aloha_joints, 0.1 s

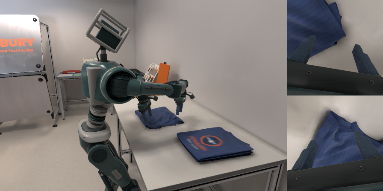R joints 80 3 -88 50 -95 89 98, 550 -17 87, -10 0 -99, -77 -64 8, 75. L joints 78 13 -100 124 -121 91 64, 303 -8 84, 25 -1 -97, -73 -65 -18, 75. Torso joints 422. Base. Camera -201 -1052 581, 39 87 -28, 91 -41 -1
[1.360, 0.220, -1.745, 2.163, -2.105, 1.593, 1.117, 0.68, 1.392, 0.050, -1.528, 0.880, -1.656, 1.553, 1.711, 0.68, 0.422, 0.000, 0.000, 0.000]

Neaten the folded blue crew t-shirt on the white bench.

[1.338, 0.233, -1.700, 2.148, -2.076, 1.614, 1.225, 0.68, 1.400, 0.066, -1.533, 0.925, -1.663, 1.543, 1.581, 0.68, 0.422, 0.000, 0.000, 0.000]
